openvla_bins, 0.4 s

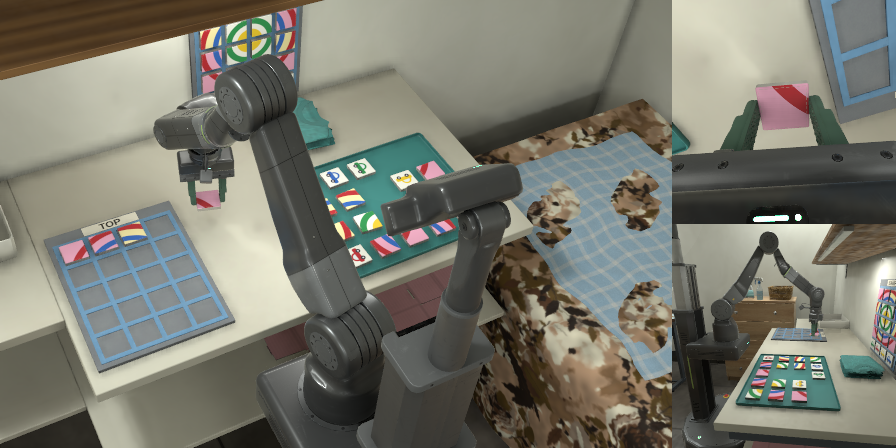R -271 -58 1923, -6 67 74, -98 11 -19, 50. Base. Camera 1473, 7 -67 -74

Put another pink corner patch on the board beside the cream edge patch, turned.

62 149 122 132 97 95 108 128 128 128
